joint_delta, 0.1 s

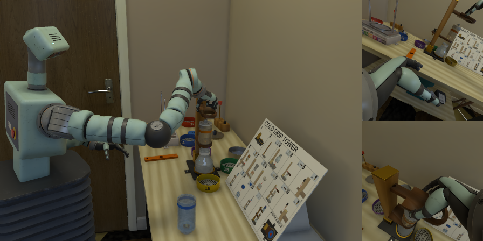R joints 70 60 -31 89 87 -94 96, 641 -259 1106, 17 40 -90, 91 -40 -1, 39, tips 13 5 105, 13 73 105, 5 38 53. L joints -5 16 -36 132 26 -53 88, 334 -22 876, 8 -92 -39, -99 -13 11, 81, tips 13 10 103, 18 -89 104, 3 -90 105. Torso joints 237. Base. Camera -231 -1347 1570, 53 77 -35, 83 -56 0

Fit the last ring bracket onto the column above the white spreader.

R505494496499496498507485t501519499i500483499m500500500 B500500500
